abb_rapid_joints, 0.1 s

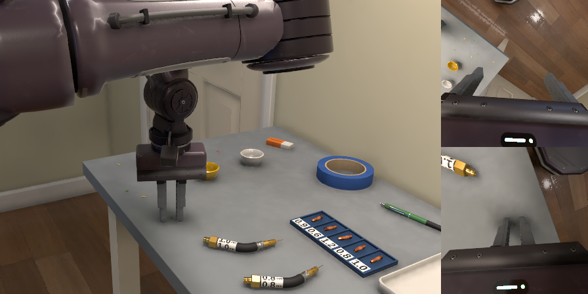R joints 95 41 -108 101 -74 0 116, 470 -183 12, 0 0 -100, -55 83 0, 16. L joints 141 14 -131 82 -75 51 147, 527 124 293, 0 0 -100, 0 100 0, 110. Torso joints 659. Camera -202 -575 452, 84 38 -38, 42 -91 3
T_ROB_R: MoveAbsJ [94.6,41.3,-108.1,101.0,-74.4,0.4,115.6], vmax, fine, tool0;
T_ROB_R: g_MoveTo 16.3;
T_ROB_L: MoveAbsJ [140.9,14.2,-130.5,82.3,-75.0,51.3,146.8], vmax, fine, tool0;
T_ROB_L: g_MoveTo 110.0;
Set_torso [658.9];

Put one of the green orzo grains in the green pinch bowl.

T_ROB_R: MoveAbsJ [93.1,41.0,-108.4,100.2,-73.3,-0.5,115.1], vmax, fine, tool0;
T_ROB_R: g_MoveTo 0.4;
T_ROB_L: MoveAbsJ [140.3,14.3,-130.5,82.4,-74.6,50.7,147.2], vmax, fine, tool0;
Set_torso [664.3];
